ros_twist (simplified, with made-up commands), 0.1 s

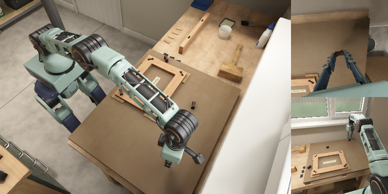R 708 -99 124, 0 0 -100, 19 -98 0, 31. Base. Camera 754 -329 864, -31 46 -83, 83 55 0

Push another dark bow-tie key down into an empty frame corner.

twist: {linear: {x: -0.153, y: 0.151, z: 0.052}, angular: {x: 0.00, y: -0.01, z: -0.82}}
gripper: {position: 0.019}
cmd_vel: {linear: {x: 0.000, y: 0.000}, angular: {z: 0.00}}
